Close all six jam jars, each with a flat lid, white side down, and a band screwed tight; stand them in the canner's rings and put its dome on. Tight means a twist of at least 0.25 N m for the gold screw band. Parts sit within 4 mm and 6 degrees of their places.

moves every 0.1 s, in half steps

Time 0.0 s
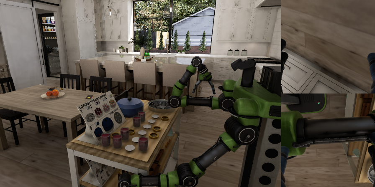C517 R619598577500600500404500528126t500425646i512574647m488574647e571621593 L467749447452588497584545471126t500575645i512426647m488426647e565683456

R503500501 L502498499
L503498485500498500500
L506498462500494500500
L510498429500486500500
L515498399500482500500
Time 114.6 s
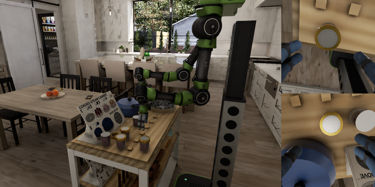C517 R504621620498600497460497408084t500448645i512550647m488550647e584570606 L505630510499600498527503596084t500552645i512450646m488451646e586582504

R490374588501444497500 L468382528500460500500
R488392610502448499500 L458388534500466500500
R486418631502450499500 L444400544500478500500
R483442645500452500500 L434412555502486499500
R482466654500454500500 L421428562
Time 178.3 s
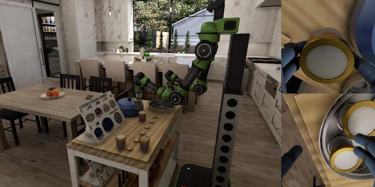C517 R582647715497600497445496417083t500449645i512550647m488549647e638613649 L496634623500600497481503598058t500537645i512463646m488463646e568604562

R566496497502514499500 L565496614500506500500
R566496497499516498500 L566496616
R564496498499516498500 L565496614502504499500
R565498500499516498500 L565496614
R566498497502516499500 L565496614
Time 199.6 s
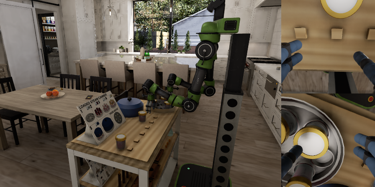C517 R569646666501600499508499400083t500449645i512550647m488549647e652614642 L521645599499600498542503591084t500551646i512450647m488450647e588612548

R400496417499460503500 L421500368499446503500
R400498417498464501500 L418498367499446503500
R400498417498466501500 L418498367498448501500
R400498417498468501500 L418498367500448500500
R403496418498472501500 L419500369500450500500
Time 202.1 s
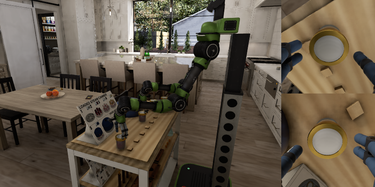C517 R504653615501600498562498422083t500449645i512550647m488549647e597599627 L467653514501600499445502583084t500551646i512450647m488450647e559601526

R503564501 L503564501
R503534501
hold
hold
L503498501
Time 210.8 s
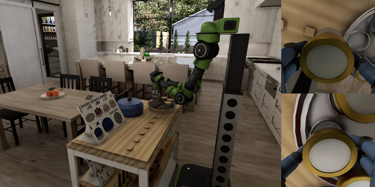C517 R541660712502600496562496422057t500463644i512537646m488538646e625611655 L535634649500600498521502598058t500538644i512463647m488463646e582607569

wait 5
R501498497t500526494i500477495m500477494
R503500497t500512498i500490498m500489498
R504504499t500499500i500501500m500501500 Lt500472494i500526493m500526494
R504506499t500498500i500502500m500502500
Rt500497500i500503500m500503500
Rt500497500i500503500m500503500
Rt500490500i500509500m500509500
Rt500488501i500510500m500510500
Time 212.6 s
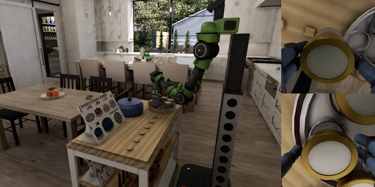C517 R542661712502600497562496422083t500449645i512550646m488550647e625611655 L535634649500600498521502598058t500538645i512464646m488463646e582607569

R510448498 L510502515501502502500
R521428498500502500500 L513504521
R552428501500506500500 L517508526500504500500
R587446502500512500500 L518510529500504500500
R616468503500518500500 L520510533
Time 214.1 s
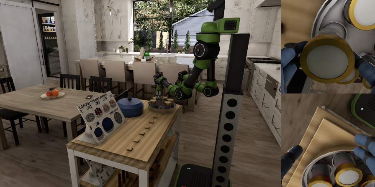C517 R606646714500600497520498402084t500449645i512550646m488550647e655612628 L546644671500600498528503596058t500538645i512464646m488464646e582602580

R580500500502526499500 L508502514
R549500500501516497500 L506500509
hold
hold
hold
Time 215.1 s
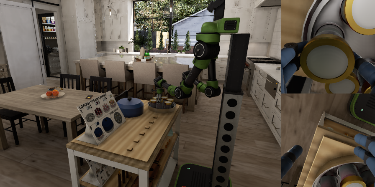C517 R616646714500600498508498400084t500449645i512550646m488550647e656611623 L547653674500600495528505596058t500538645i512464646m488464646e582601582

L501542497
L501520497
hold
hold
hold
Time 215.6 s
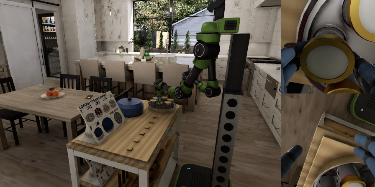C517 R616646714500600498508498400084t500449645i512550646m488550647e656611623 L547660674499600496528504596058t500538645i512464646m488464646e582601582

hold
R502498499 L501496497500500500500
hold
hold
hold
L501496497
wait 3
L501498497t500479497i500518496m500518496
L501502497t500494499i500505499m500505499
Lt500501500i500499500m500499500
L501504497t500502500i500498500m500498500
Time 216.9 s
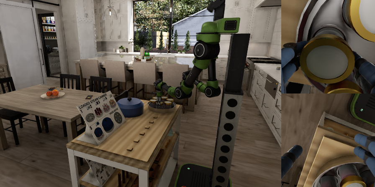C517 R617646714500600498508498400084t500449645i512550646m488550647e656611623 L547660674499600496528504596061t500540645i512462646m488462646e582601582

Lt500503500i500497500m500497500
Lt500504500i500495500m500495500
Lt500512500i500488500m500488500
Lt500509500i500490500m500490500
hold
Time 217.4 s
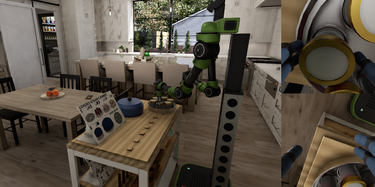C517 R617646715500600498508498400084t500449645i512550646m488550647e656611623 L547661674499600496528504596082t500550645i512452646m488452647e582601582

Lt500502500
R494498496501498502500 L501494497
R471496488501488502500 L501482497
R441492476500478500500 L500464496
R404486465500464500500 L501440487
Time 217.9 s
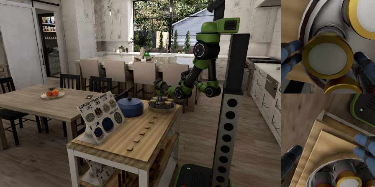C517 R610645712500600498516498401084t500449645i512550646m488550647e657611624 L547657673499600496528504596084t500551645i512450646m488450646e582602582

R377484457500454500500 L500428468500498500500
R361484450500450500500 L498438432500494500500
R355484446500452500500 L498460399500490500500
R353482445499454503500 L500478377500488500500
R353482445499456503500 L500488371500488500500
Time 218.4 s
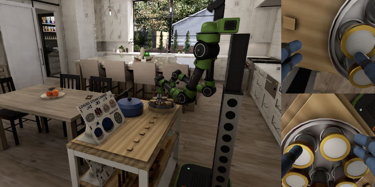C517 R579642702502600499550498413084t500449645i512550646m488550647e653613637 L547647656499600497523503597084t500551645i512450646m488450646e586607570

R354482447499460503500 L499492369500486500500
R354482449499464503500 L500496371497484499500
R354482449498466501500 L500498371497482499500
R354482447498468501500 L500500371500482500500
R354482447499472503500 L499500369500480500500
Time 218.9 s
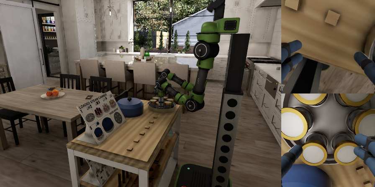C517 R550639692502600499570497429084t500449645i512550646m488550647e635613648 L546646630500600497512503599084t500551645i512450646m488450646e596613550

R354482447499474503500 L499500369500478500500
R354482449499476503500 L500500371498476501500
R355482450501478502500 L501500373498474501500
R355482450501480502500 L501500373498472501500
R355482450501482502500 L501500373500468500500
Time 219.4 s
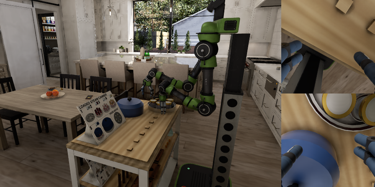C517 R513635680503600499583498444084t500449645i512550646m488550647e610606652 L545646599501600498491502600084t500551645i512450646m488450646e612613534

R355482450499484503500 L500500371500464500500
R355482450499486503500 L501500373498462501500
R358482452499486503500 L500500377498460501500
R365482453501488502500 L500500388498460501500
R388484463501490502500 L500500409498466501500
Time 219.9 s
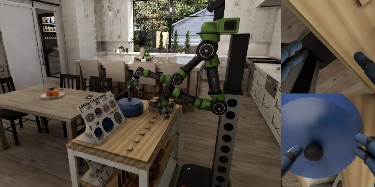C517 R482632669503600499588497453084t500449645i512550646m488550647e583589651 L545646572501600499462502592084t500551645i512450646m488450646e630610532

R418488473 L499500434498474501500
R455492486499496503500 L500500461
hold
R498498501
hold
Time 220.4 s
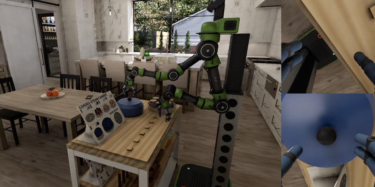C517 R473631667502600499589497455084t500449645i512550646m488550647e574580650 L544646565501600498454502589084t500551645i512450646m488450646e635608535

hold
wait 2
R503498501 L503500501
R503498503
L503500503
hold
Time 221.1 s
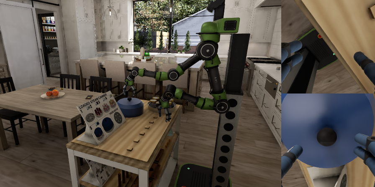C517 R473631667502600499589498455084t500449645i512550646m488550647e574580650 L544646565501600498454502589084t500551645i512450646m488450646e635608535

hold
hold
R501526502t500506500i500495500m500495500
R501554502t500501500i500499500m500499500 L502498499
R501572502t500509500i500493500m500493500
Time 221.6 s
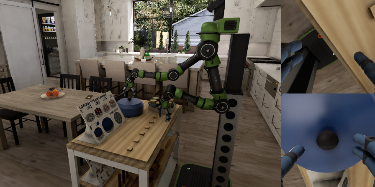C517 R473637667502600499589497455078t500452645i512548646m488547647e574580651 L544646565501600498454502589084t500551645i512450646m488450646e635608535

R503568501501500502500t500503500i500497500m500497500
R503546501t500505500i500495500m500495500
Rt500505500i500495500m500495500
Ri500495500m500495500
Rt500509499i500493500m500493500
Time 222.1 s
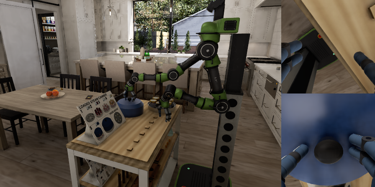C517 R473644668502600499589498455064t500459645i512541646m488541647e574580651 L544646565501600498454502589084t500551645i512450646m488450646e635608535

Rt500519496i500485498m500485498
R502498499t500503500i500496500m500496500
Rt500507501i500492500m500492500
Rt500508502i500490501m500489501
hold
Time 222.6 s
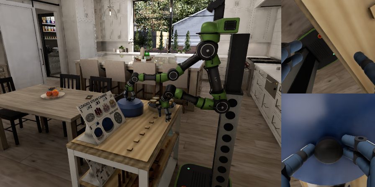C517 R473644668502600499589498455037t500473645i512527646m488527647e574580651 L544646565501600498454502589084t500551645i512450646m488450646e635608535

Rt500505500i500489500m500489500
Rt500504498i500498499m500499499
Rt500515494i500491496m500492496
Rt500526489i500483494m500484494
R503492501t500527488i500481493m500482493
R504468500t500527489i500478493m500480493
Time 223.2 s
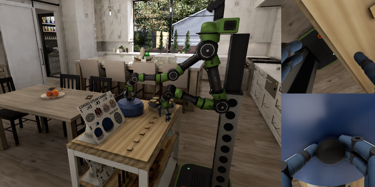C517 R473645668502600499589498455027t500480643i512524646m488523646e574580650 L544646565501600498454502589084t500551645i512450646m488450646e635608535

R507436501t500523490i500478492m500479493
R519406505
R535388512500502500500
R559390519500504500500
R581402525500506500500
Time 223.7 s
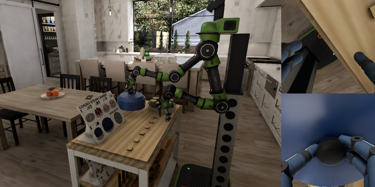C517 R477629669501600499589499455026t500480643i512524646m488522646e578585651 L544646565501600498454502589084t500551645i512450646m488450646e635608535

R601428533499508498500
R614446536499510498500
R619462538499510498500
R623474539499512498500
R623484539499512498500
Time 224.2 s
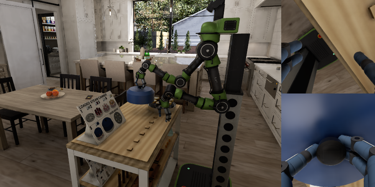C517 R502616677501600499586499448026t500480643i512524646m488522646e593597653 L544646565501600498454502589084t500551645i512450646m488450646e635608535

R626492540499514498500
R624496541499514498500
R626498540501516497500
R624498541501516497500
R625500538499518498500
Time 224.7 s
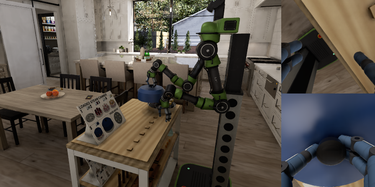C517 R526615685501600499580498440026t500480643i512524646m488522646e611607653 L544646566501600498454502589084t500551645i512450646m488450646e635608535

R623502539500520500500
R621504538500520500500
R603508532499518498500
R579512524499514498500
R546510514501510497500
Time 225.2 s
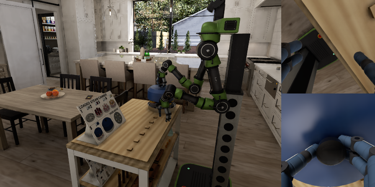C517 R553617693501600498570498429026t500480643i512524646m488522646e628612651 L544646566501600498454502589084t500551645i512450646m488450646e634608535

hold
hold
Rt500522491i500478492
hold
R504494499
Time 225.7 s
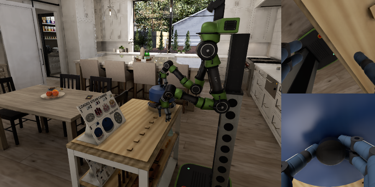C517 R555618694502600499569498427026t500479643i512524646m488522646e630612651 L544646566501600498454502589084t500551645i512450646m488450646e634608535

hold
R503508501
R499534503498500501500
R498562505
R499582503
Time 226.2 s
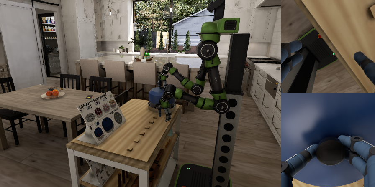C517 R555626695501600498569497427026t500479644i512524646m488522646e632613650 L544646566501600498454502589084t500551645i512450646m488450646e634608535

R502582499
R504562499
R504536499
R502514499
hold
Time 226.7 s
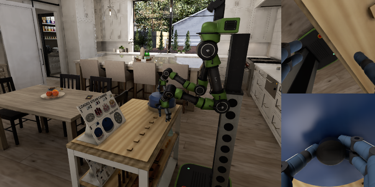C517 R555637695501600498569498427026t500479643i512524646m488522646e638613647 L544646565501600498454502589084t500551645i512450646m488450646e634608535

hold
R502502499t500517494i500483494m500484494
Rt500506499i500494499m500494499
Rt500499500i500501500m500501500
Rt500498500i500502500m500502500
R502502499t500497500i500503500m500503500
Rt500496500i500504500m500504500
Rt500484501i500514500m500514500
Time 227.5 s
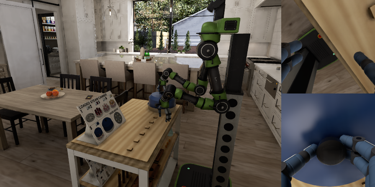C517 R555637695501600498569498427032t500477643i512527646m488525646e638613647 L544646565501600498454502589084t500551645i512450646m488450646e634609535

Rt500478501i500518500m500519500
Rt500477501i500518500m500519500
Rt500481500i500506500m500507500
Rt500487500i500499500m500500501
Rt500492501
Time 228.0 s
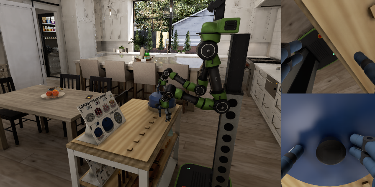C517 R555637695501600498569498427074t500450644i512542646m488542646e638613647 L544646565501600498454502589084t500551645i512450646m488450646e634609535

Rt500497501
Rt500501501i500498500m500498500
Rt500517500i500490500m500489499
Rt500530497i500481498m500481497
Rt500536493i500478496m500478495
Rt500499501i500507501m500507501
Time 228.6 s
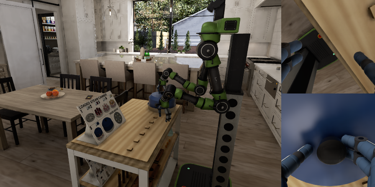C517 R555637695501600498569498427036t500473643i512527645m488526645e638613647 L544646566501600498454502589084t500551645i512450646m488450646e634609535

Rt500484503i500515502m500515502
R502498499t500478503i500519502m500520502
R502498499t500482501i500509500m500508500
R502480499t500487500i500502500m500502500
R502454499i500498500
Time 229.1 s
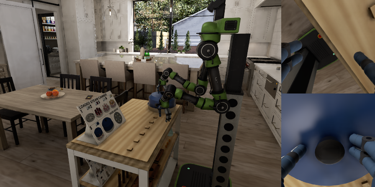C517 R555636695501600498569498427071t500453645i512542647m488542646e637613647 L544646565501600498454502589084t500551645i512450646m488450646e634609535

R502420499t500502500
R502396499t500507500m500499500
R502382499
R502382499t500505500
R502402499
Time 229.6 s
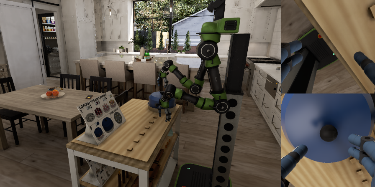C517 R555614695501600498569498427065t500458645i512540647m488540647e627611652 L544646565501600498454502589084t500551645i512450646m488450646e634608535

R502426499
R503458497
R503480497
hold
R502498499
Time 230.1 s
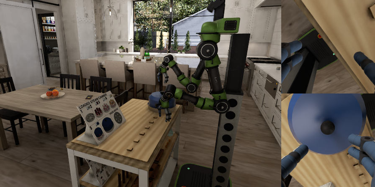C517 R555605694501600498569498427064t500459645i512540647m488540647e621610655 L544646566501600498454502589084t500551645i512450646m488450646e634608535

hold
R500502500
R503520501
R503544501502500499500
R504578500
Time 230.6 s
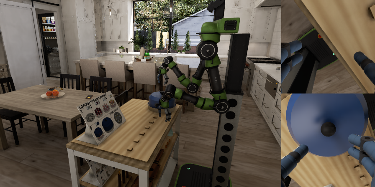C517 R555610695502600498569498427064t500459645i512540647m488540647e623610654 L544646566501600498454502589084t500551645i512450646m488450646e634608535

R503602501
R503616501
R503614501
R504596500
R504570500
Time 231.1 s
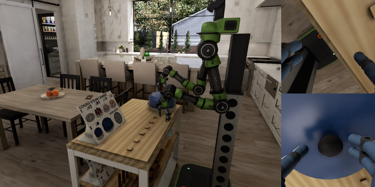C517 R555633695502600498569497427064t500459645i512540647m488540647e635613648 L544646566501600498454502589084t500551645i512450646m488450646e634608535

R502540499
hold
hold
hold
Rt500508500i500492500m500492500
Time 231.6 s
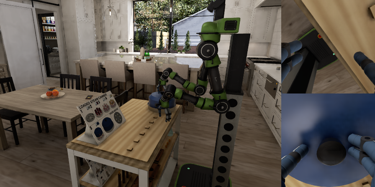C517 R555636695502600499569498427064t500459645i512540647m488540647e637613647 L544646565501600498454502589084t500551645i512450646m488450646e634609535

Rt500512500i500488500m500488500
Rt500512500i500488500m500488500
Rt500512500i500488500m500488500
Rt500512500i500488500m500488500
Rt500504499i500497499m500497499
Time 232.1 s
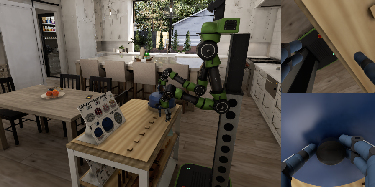C517 R555636695502600499569498427033t500475645i512525647m488525647e637613647 L544646565501600498454502589084t500551645i512450646m488450646e634609535

Rt500511496i500491497m500491497
Rt500519492i500484494m500484494
Rt500523490i500480493m500481493
Rt500523490i500478493m500478493
Rt500523490i500478493m500478493
R501496497
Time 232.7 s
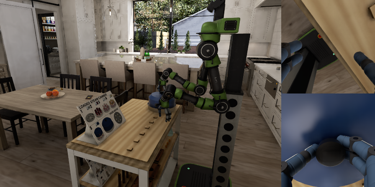C517 R555637695502600499569498427026t500479643i512522646m488523646e638613647 L544646566501600498454502589084t500551645i512450646m488450646e634609535

R500496496
R498496494
hold
hold
R501496497
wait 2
